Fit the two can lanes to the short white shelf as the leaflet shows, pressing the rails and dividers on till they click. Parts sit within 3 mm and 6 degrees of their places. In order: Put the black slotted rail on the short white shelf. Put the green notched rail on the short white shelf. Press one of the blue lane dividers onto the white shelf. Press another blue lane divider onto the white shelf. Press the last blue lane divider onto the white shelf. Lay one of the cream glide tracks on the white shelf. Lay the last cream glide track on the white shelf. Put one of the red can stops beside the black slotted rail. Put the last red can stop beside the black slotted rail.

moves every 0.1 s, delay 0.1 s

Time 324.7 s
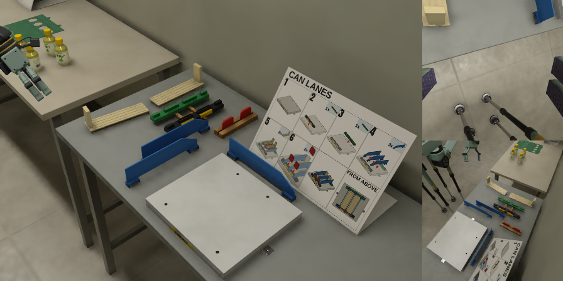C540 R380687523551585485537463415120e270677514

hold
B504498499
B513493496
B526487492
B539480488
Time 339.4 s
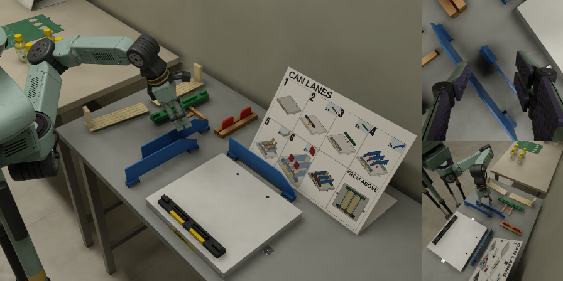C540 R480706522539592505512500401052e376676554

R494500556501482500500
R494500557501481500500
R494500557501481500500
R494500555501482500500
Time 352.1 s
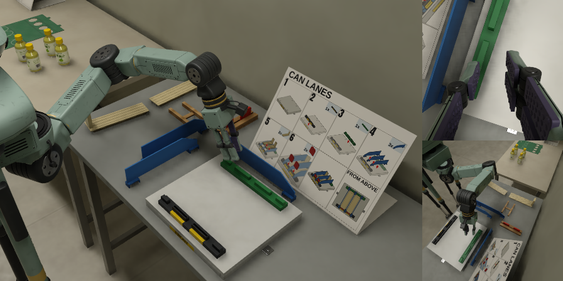C540 R515705482534592482453500412030e425675544

R473497511500481501500
R473498511500482501500
R473499511500481501500
R474499511500482501500
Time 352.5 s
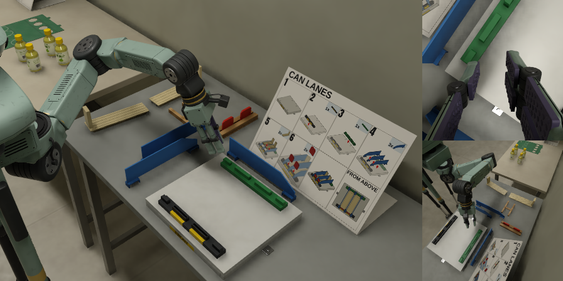C540 R504703487538592492479500402030e413669547

R474500511500482501500e478491502
R473500511500482501500e482499504
R473500511500481501500e485504505
R474500511500481501500e484500503
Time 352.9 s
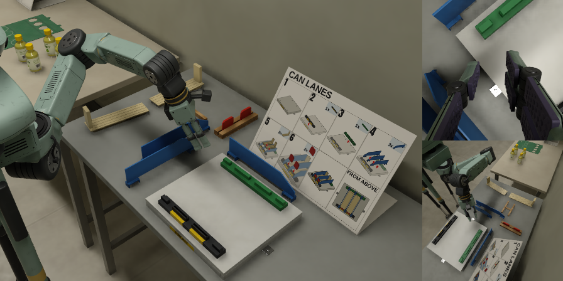C540 R492703492538592503507500400030e403666549

R473500511500481501500e480493500
R473500511500481501500e478490499
R473500511500482500500
R473500511500481501500
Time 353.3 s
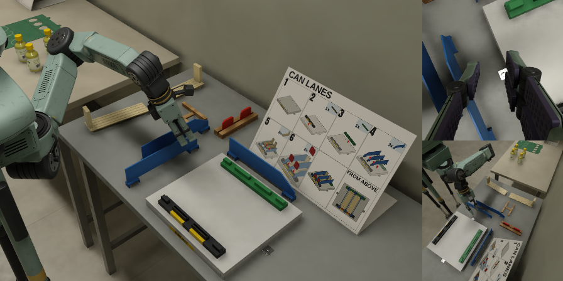C540 R481703496536592513534500406030e395664549

R474500510500482501500
R474500510500482501500
R479500509500486501500
R485500506500490501500
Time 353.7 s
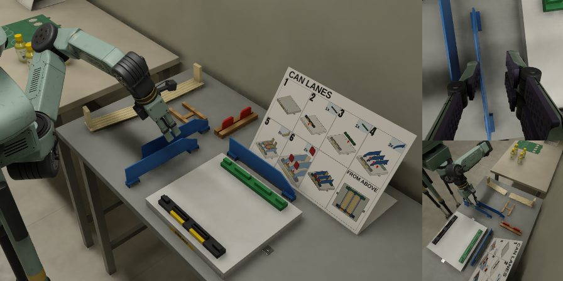C540 R470702501531592522558500419030e385660548

R492500504500494500500
hold
hold
R500501500500500501500
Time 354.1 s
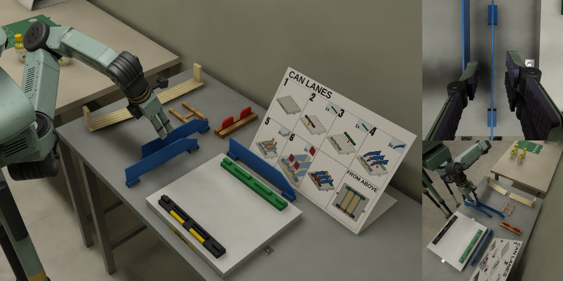C540 R465702503529592525566500425030e381659547

R500502500
R500508500e503505503
R500517500e508516508
R500525500e511525512
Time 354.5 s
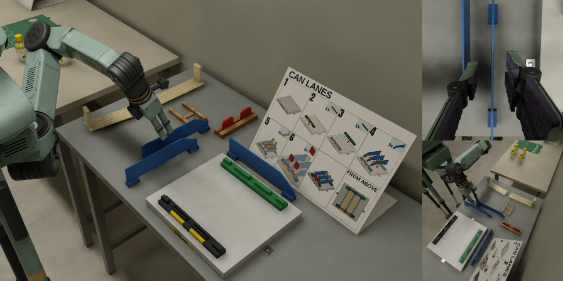C540 R465704503528593525566500425030e382659548

R501529500e509522509
R500529500e504514505
R500530500
R500526500
